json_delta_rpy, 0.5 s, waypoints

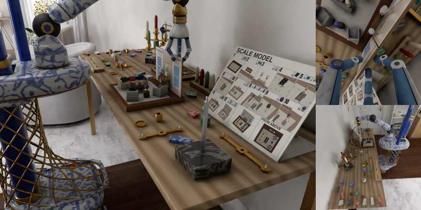R 586 -229 961, 0 0 -100, 100 1 0, 31, tips 0 -24 146, 20 12 147, -20 12 147. Base. Camera 53 -1244 1231, 36 84 -40, 92 -39 0

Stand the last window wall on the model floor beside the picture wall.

{"arm": {"position": {"x": 0.2, "y": 0.1, "z": 9.8}, "grip": 0.38, "thumb": {"thumb_x": 0.0, "thumb_y": -13.9, "thumb_z": 0.0}, "index": {"index_x": 12.4, "index_y": 7.2, "index_z": 0.0}, "middle": {"middle_x": -12.3, "middle_y": 6.7, "middle_z": 0.0}}, "base": {"forward": -0.1, "left": 0.2, "turn_left": 0.0}}
